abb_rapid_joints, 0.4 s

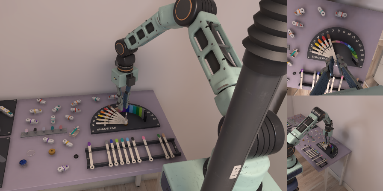R joints -4 57 19 80 -23 46 5, 592 165 880, 0 0 -100, 44 -90 0, 13. Torso joints 437. Base. Camera -345 382 1626, 77 -25 -58, -25 -96 9
MoveAbsJ [-4.2,57.2,19.2,80.3,-22.5,46.0,5.0], vmax, fine, tool0;
g_MoveTo 12.9;
Set_torso [437.0];
Set_base [0.0,0.0,0.0];

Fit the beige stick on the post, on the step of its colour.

MoveAbsJ [1.9,44.3,16.3,103.6,-19.6,34.9,13.6], vmax, fine, tool0;
g_MoveTo 12.3;
